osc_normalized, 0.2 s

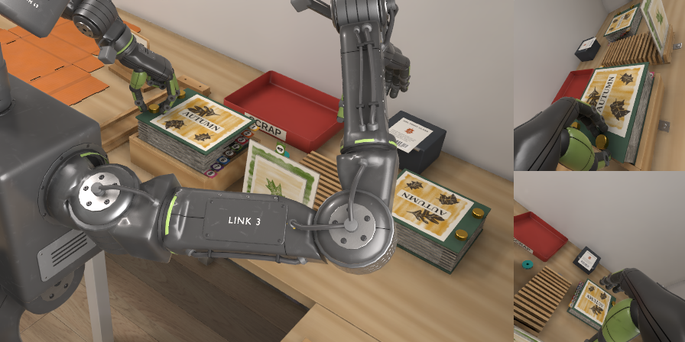R 447 -361 1103, 0 2 -100, 100 -1 0, 96, tips 15 -12 123, 21 106 124, 4 106 125, -13 107 122, -28 104 102. L 422 76 913, 1 2 -100, -74 67 1, 24, tips 12 -25 124, 25 -63 124, 6 -64 125, -10 -43 56, -22 -42 51. Base. Camera -379 -715 1632, 66 43 -62, 59 -80 7

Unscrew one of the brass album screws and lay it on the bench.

[-0.002, 0.006, 0.003, 0.000, 0.000, 0.000, -1.00, 0.000, 0.000, 0.000, 0.000, 0.000, 0.000, 0.000, 0.000, 0.000, 0.000, 0.000, 0.000, 0.000, 0.000, 0.000, 0.003, 0.004, 0.003, -0.007, -0.002, -0.404, 0.51, 0.000, 0.000, 0.000, -0.001, -0.011, 0.005, 0.000, 0.000, 0.000, 0.000, 0.000, 0.000, 0.000, 0.000, 0.000, -0.002, -0.003, 0.002]
